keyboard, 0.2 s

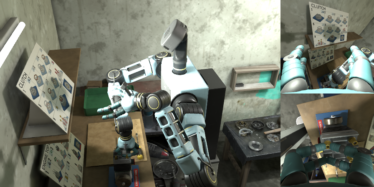R -100 1103 1101, 1 100 10, -100 0 6, 6, tips 19 -10 109, 19 12 109, -19 5 108, -19 -7 108. L -136 665 954, -82 32 47, 41 -24 88, 112, tips 19 66 131, 19 -66 131, -19 -66 131, -19 66 131. Base. Camera 1305, -2 55 83, 100 3 0

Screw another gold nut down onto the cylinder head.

R> d7 s4 e25 x6
